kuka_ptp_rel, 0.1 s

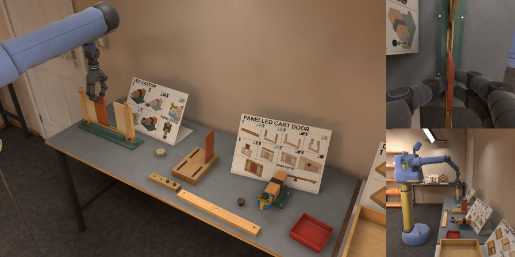R joints 99 8 -118 83 -63 14 -14, 812 74 233, -3 3 -100, -100 -1 3, 7, tips 0 -16 176, 15 13 178, -15 14 178. Torso joints 892. Base. Camera -260 -1311 1101, 69 48 -54, 56 -83 -2

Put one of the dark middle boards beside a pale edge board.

PTP_REL {A1 0.11, A2 0.02, A3 0.08, A4 0.09, A5 -0.10, A6 0.05, A7 0.05}
GRIP(14.9)
SET_thumb({thumb_x 0.0, thumb_y -3.7, thumb_z 0.1})
SET_index({index_x 0.0, index_y 4.3, index_z 0.1})
SET_middle({middle_x 0.0, middle_y 3.3, middle_z 0.1})
